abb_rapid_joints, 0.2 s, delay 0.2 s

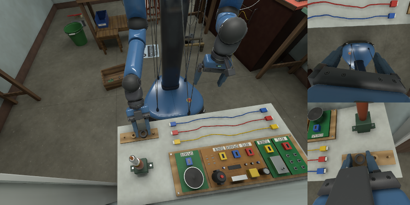R joints 9 -8 92 16 -42 -23, 534 -249 40, 70 7 -71, 10 -99 0, 43. L joints -25 -5 120 4 -109 -165, 378 62 146, 7 -11 -99, -20 -98 9, 94. Torso joints 726. Base. Camera 750 -183 637, -52 0 -85, 10 99 -7
T_ROB_R: MoveAbsJ [9.5,-7.6,92.2,16.2,-41.9,-23.4], vmax, fine, tool0;
T_ROB_R: g_MoveTo 43.3;
T_ROB_L: MoveAbsJ [-24.7,-4.7,120.0,4.0,-108.9,-164.9], vmax, fine, tool0;
T_ROB_L: g_MoveTo 94.0;
Set_torso [725.6];
Set_base [0.0,0.0,0.0];

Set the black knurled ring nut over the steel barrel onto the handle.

T_ROB_R: MoveAbsJ [9.4,-7.1,89.6,16.8,-39.9,-24.2], vmax, fine, tool0;
